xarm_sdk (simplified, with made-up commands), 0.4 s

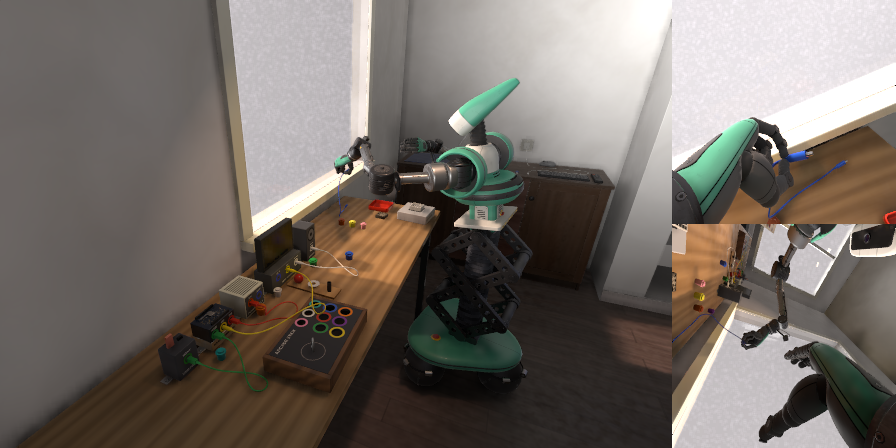R 517 -215 295, 85 51 -14, -44 82 35, 96, tips 15 -12 123, 21 106 124, 4 106 125, -13 107 122, -28 104 102. L 642 152 221, 14 -28 -95, -97 -25 -7, 0, tips 17 -39 106, 22 -53 108, 7 -44 64, -10 -41 57, -22 -41 52. Base. Camera -390 1578 746, 55 -73 -41, -80 -60 0
right.set_servo_cartesian([516.8, -215.3, 294.9, 111.2, 67.8, 141.0])
right.set_gripper_position(850)
right.move_thumb(15.0, -12.1, 123.0)
right.move_index(21.1, 105.7, 124.2)
right.move_middle(4.0, 106.4, 125.3)
right.move_ring(-12.5, 106.8, 121.6)
right.move_little(-28.1, 104.4, 102.2)
left.set_servo_cartesian([641.9, 152.2, 221.3, -175.6, -18.0, -77.1])
left.set_gripper_position(0)
left.move_thumb(17.4, -38.5, 105.8)
left.move_index(22.0, -52.9, 107.9)
left.move_middle(6.6, -43.8, 63.8)
left.move_ring(-9.7, -40.8, 57.3)
left.move_little(-21.7, -41.1, 51.8)
base.move(0.0, 0.0, 0.0)

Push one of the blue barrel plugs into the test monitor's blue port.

right.set_servo_cartesian([517.7, -216.1, 294.5, 111.2, 67.8, 140.9])
right.move_thumb(14.9, -12.0, 123.1)
right.move_index(21.1, 105.6, 124.3)
right.move_middle(3.9, 106.3, 125.3)
right.move_ring(-12.6, 106.7, 121.6)
right.move_little(-28.2, 104.3, 102.2)
left.set_servo_cartesian([667.7, 89.7, 330.6, -169.2, -32.6, -77.5])
left.move_thumb(18.1, -42.8, 103.7)
left.move_index(20.2, -48.6, 105.7)
left.move_middle(6.6, -45.2, 62.5)
left.move_ring(-10.7, -42.4, 55.8)
left.move_little(-21.6, -41.9, 51.3)
base.move(0.1, -0.2, 0.0)
